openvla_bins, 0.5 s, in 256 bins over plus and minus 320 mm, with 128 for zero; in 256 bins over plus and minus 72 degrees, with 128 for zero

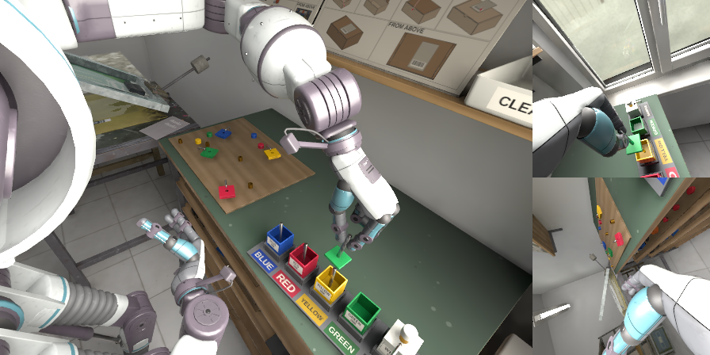R -242 99 641, -69 -72 7, 8 2 100, 119, tips 21 -14 152, 30 130 154, 6 130 154. L 153 112 512, -9 79 61, -79 -43 44, 0, tips 22 -45 153, 25 -68 155, 9 -56 79. Base. Camera 1395, 3 -77 -63

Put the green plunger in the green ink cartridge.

128 128 128 128 128 128 255 128 128 128 128 128 128 128 128 128 143 157 123 128 134 133 0 128 128 128 128 128 128 128 128 128 128 128 128
